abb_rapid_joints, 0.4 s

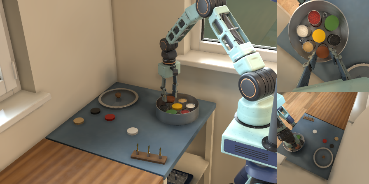R joints 27 44 3 94 -3 42 4, 512 -227 77, 0 0 -100, 44 90 0, 50. Torso joints 380. Base. Camera -254 1245 990, 48 -74 -47, -85 -52 -5
MoveAbsJ [27.0,43.5,2.7,94.3,-3.0,42.3,3.5], vmax, fine, tool0;
g_MoveTo 49.7;
Set_torso [380.5];
Set_base [0.0,0.0,0.0];

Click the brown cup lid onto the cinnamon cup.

MoveAbsJ [26.9,45.3,2.6,93.4,-3.0,41.8,3.6], vmax, fine, tool0;
g_MoveTo 40.3;
